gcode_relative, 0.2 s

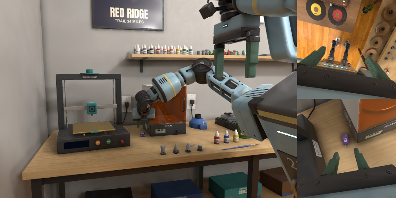R 441 -702 82, -12 -65 -75, -99 16 1, 41. L 365 -34 360, 0 0 -100, 0 -100 0, 110. Camera 685 427 357, -23 -97 -11, -97 24 -1

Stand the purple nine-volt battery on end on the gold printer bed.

T1 G91 G1 X-0.8 Y-16.0 Z-18.4 A-0.4 B0.2 C-0.6 S41.0
